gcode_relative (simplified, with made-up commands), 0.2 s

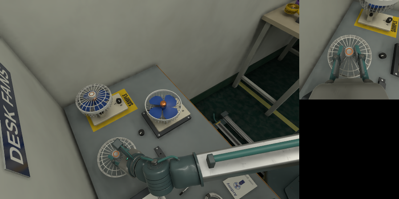R 587 911 898, 73 32 -60, 40 -92 0, 28. Base. Camera 340 892 1518, 51 -27 -82, -52 -85 -4

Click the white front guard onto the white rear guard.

G91 G1 X5.9 Y-23.2 Z37.2 A0.0 B0.0 C-0.2 S0.0
